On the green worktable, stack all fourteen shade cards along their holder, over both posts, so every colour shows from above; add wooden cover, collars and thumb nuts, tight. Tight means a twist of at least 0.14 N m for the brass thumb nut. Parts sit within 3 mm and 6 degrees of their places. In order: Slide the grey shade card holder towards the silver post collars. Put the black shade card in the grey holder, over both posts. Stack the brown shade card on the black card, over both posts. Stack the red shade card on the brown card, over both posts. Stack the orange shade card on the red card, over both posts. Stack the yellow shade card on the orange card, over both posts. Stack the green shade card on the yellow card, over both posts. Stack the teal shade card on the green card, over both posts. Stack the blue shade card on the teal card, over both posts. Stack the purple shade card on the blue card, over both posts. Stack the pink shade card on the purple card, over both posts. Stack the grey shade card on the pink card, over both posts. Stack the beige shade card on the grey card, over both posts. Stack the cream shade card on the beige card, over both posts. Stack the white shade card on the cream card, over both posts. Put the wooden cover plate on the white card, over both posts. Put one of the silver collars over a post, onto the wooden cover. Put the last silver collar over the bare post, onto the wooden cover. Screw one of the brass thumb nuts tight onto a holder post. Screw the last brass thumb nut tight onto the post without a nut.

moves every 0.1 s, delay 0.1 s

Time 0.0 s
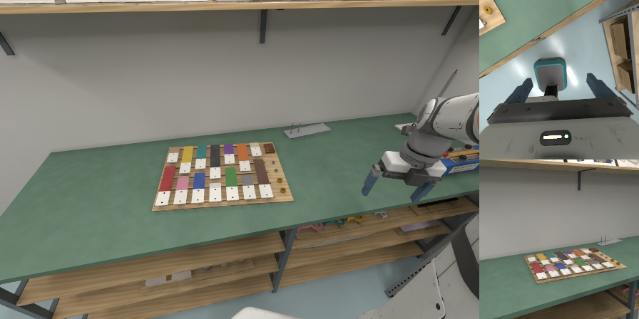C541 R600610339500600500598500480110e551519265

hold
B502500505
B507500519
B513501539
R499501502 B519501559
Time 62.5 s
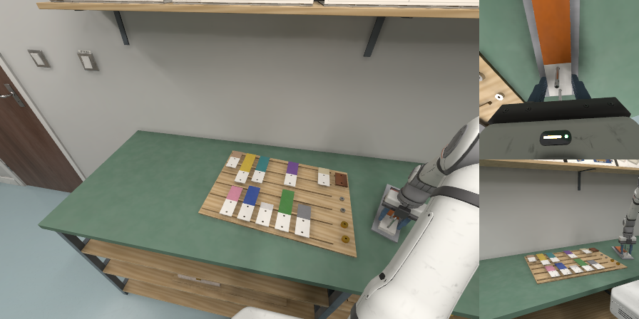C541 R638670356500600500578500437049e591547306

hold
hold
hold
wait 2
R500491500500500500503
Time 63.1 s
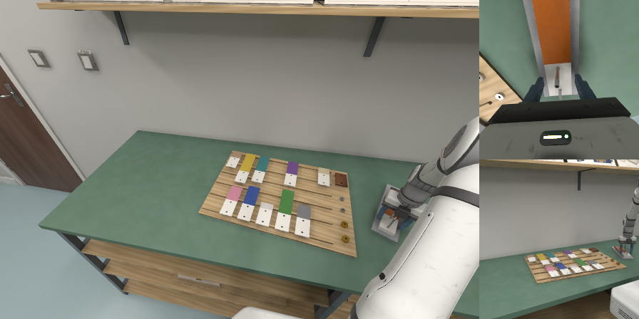C541 R638670356500600500578500437062e591547306

R500480500
R499464500
R496454501
R480459509500499500500
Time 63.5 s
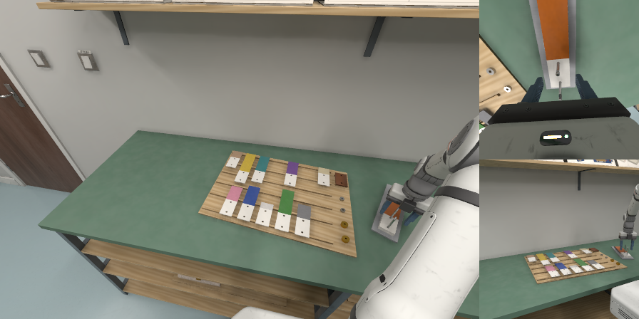C541 R638659356500600500578500437065e588544303

R462472517500497501500
R449488524499496501500
R444498526500496500500
R442503527500496500500
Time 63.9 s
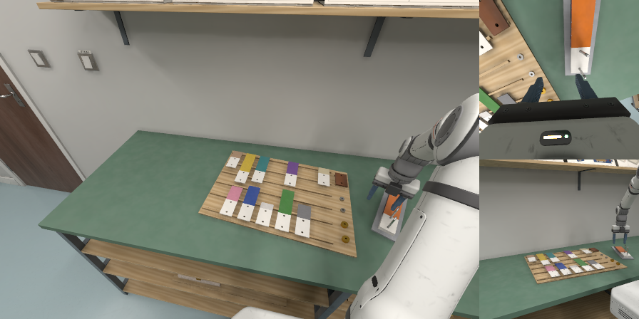C541 R621649364500600500580500440065e578537301

R441503526500495501500
R442503526500495501500
R442503526500495500500
R441503527500495500500
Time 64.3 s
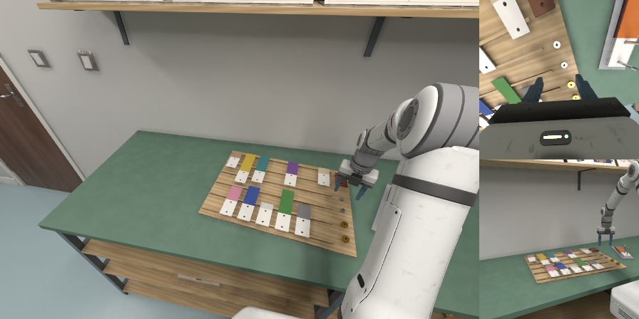C541 R596651376500600500584500446065e567536306

R442503527500495501500
R442503527500495501500
R442503527501495501500
R442503527501495501500
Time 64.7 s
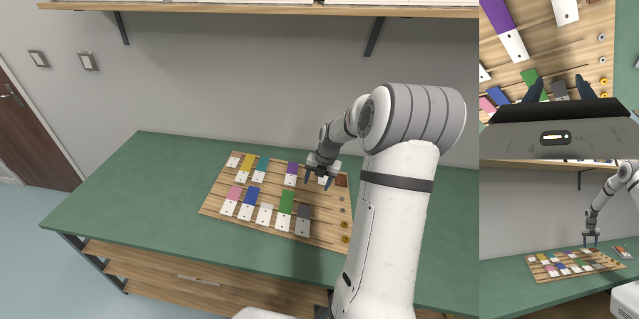C541 R571652387501600499588499452065e556538312

R442502527500495501500
R442502527500495500500
R442503526500495500500
R442503527501495501500
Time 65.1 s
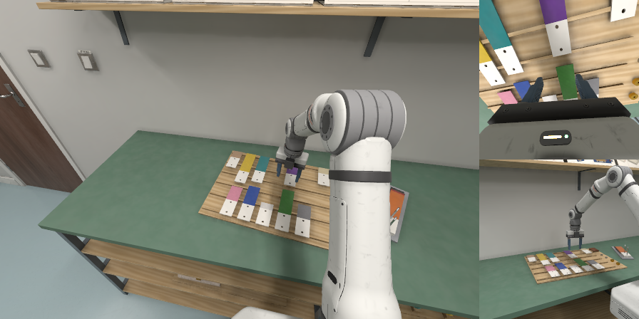C541 R545653399501600500591499459065e545542319

R442504527501495501500
R443507527500496501500
R444512526500496500500
R449520524500496500500
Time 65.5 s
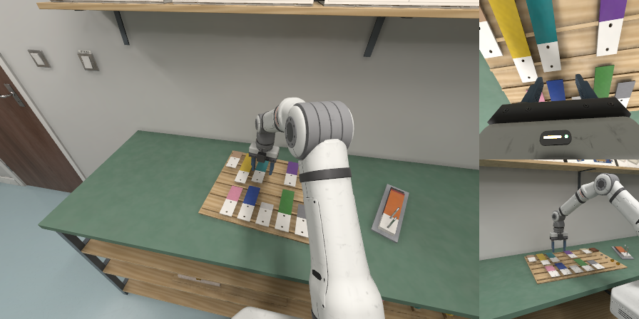C541 R521656411500600499594500465065e534551328

R456524520501497501500
R469521514501498501500
R481515509
R492507505
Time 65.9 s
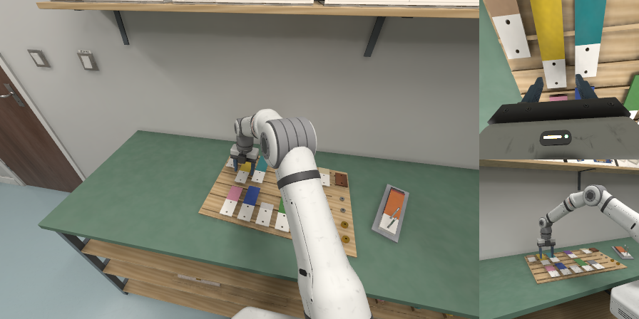C541 R504665418500600500595500469065e524563336

hold
hold
R500500499
hold
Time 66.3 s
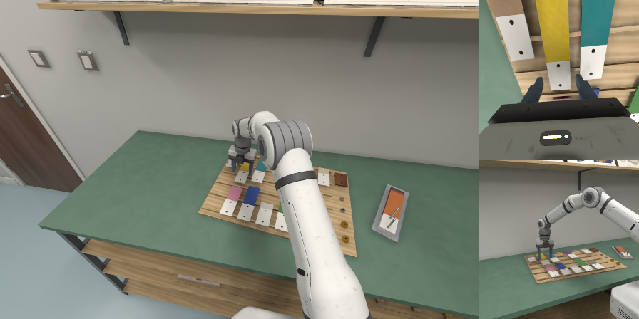C541 R503666419500600500595500469065e523566337

hold
hold
R500505499
R500511498500500500493
R500515498
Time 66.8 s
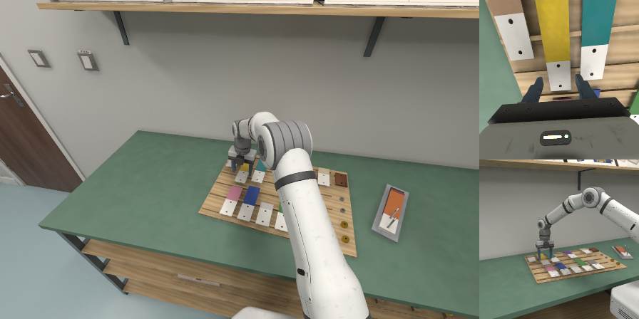C541 R503668419500600500595500469065e523566337

R500514499
R500508500
R500502500
hold
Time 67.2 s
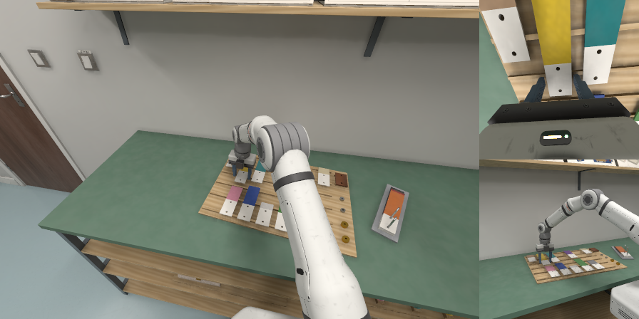C541 R503672418500600500595500469058e522568338

R500500500500500500480
hold
hold
hold
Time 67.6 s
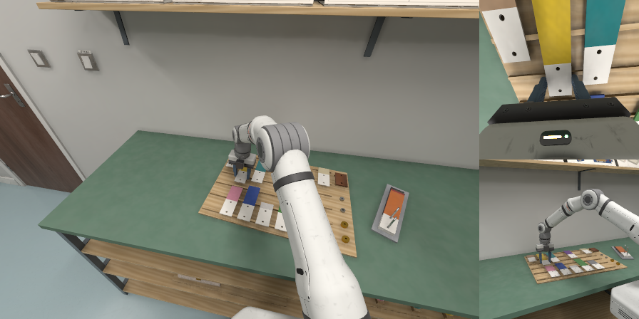C541 R503672418500600500595500469049e522568338

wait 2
R500491499
R500480499
R502464499
R506455497500501500500
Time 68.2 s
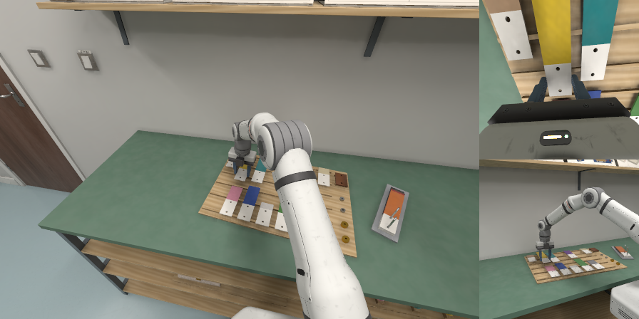C541 R503667418500600500595500469049e523566337

R521456490500503500500
R538466482500504500500
R551482477499505500500
R556494475499504500500
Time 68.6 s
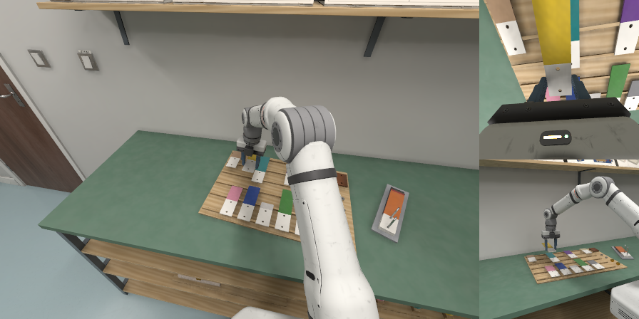C541 R514650413500600501594501465049e528554330

R557500474500504499500
R557500473500505499500
R557500473500505500500
R557501474500505500500
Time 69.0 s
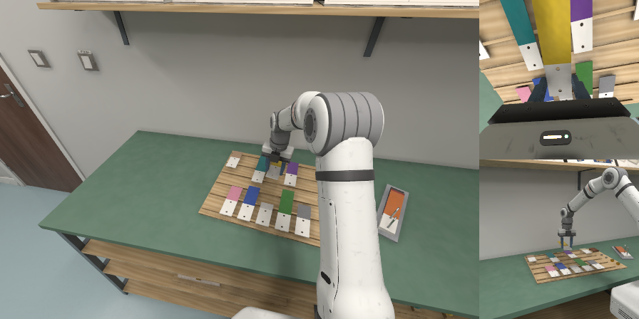C541 R539650402500600500591501458049e540544322

R558501474499505499500
R557500474499505499500
R557500474500504499500
R557500474500505499500
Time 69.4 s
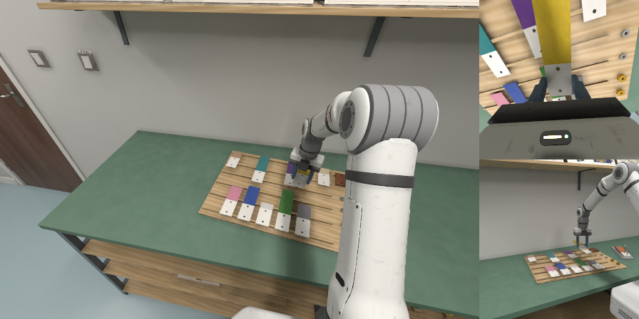C541 R563650391500600500588500452049e551539314

R557500474500505500500
R557500475500505500500
R557501474500505499500
R557500474500504499500
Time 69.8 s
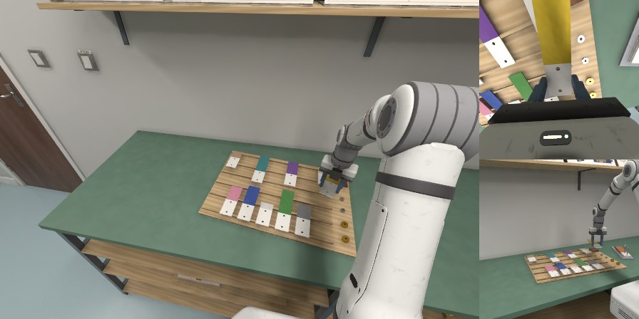C541 R588650379499600500584501446049e561536308

R557500474500504499500
R558500474499504499500
R557500474499504500500
R556501475500504500500
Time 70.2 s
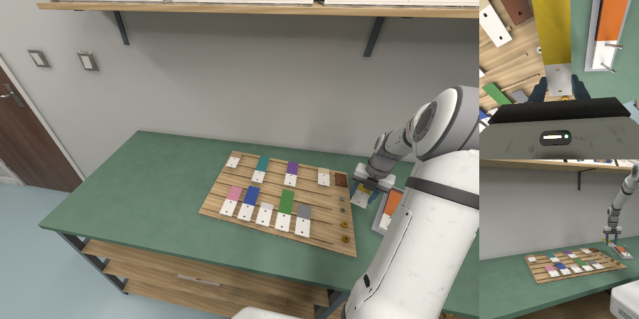C541 R613650368500600500581500441049e572536304

R553502476500503499500
R547502479500503499500
R535503485
R522503490
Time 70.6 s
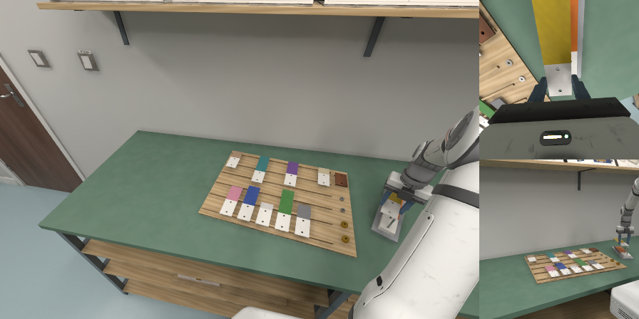C541 R634651358499600500578501437049e582539300

R510502495
hold
R500500500
hold
hold
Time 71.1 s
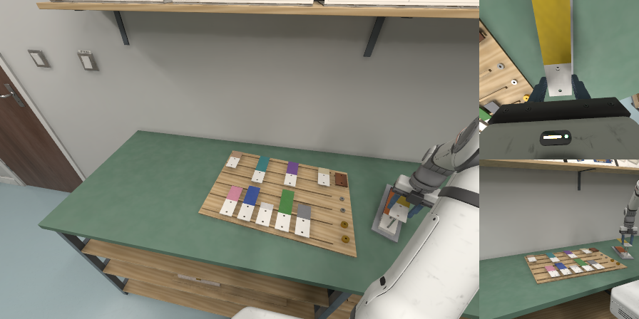C541 R638652356500600500578500437049e586540300

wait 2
R500501500
R499503500
R499505500
R500505500
R500505499
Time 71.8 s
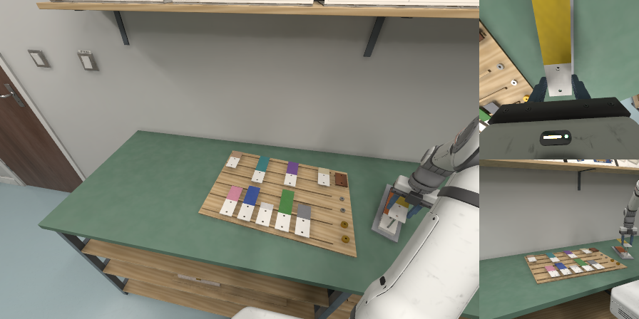C541 R638653357500600500578500437049e586540300

R500505499
R500505500
R500504500
R500504500
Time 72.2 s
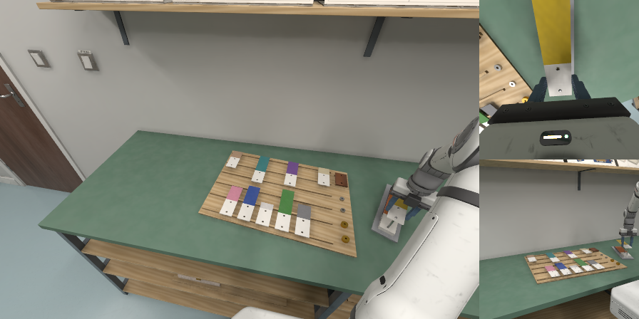C541 R638656356500600500578500437049e587541301

R500505500
R501505500
R500504500
hold
